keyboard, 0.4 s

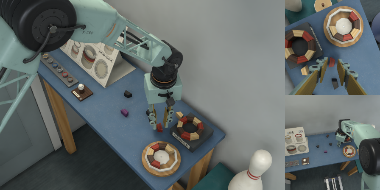R 72 1009 756, 0 100 0, -98 0 -18, 34. Base. Camera 1069, 0 75 66, 100 0 0

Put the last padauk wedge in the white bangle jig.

> a1 f18 s1
